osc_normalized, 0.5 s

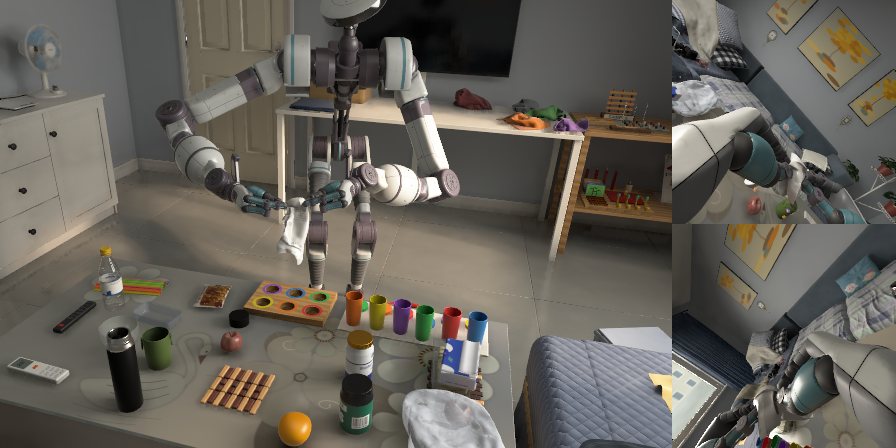R 738 -229 390, 20 97 -14, 98 -21 1, 0, tips 20 50 152, 26 66 153, 9 55 79. L 726 -148 396, 30 -94 -17, -95 -31 -1, 0, tips 22 -49 154, 25 -67 156, 9 -56 79. Camera 2145 -167 967, -91 7 -41, 6 100 3

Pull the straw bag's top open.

[-0.006, -0.022, 0.002, 0.000, 0.000, 0.000, 1.00, 0.000, 0.000, 0.000, 0.000, 0.000, 0.000, 0.000, 0.000, 0.000, 0.007, 0.025, 0.000, 0.000, 0.000, 0.000, 1.00, 0.000, 0.000, 0.000, 0.000, 0.000, 0.000, 0.000, 0.000, 0.000]
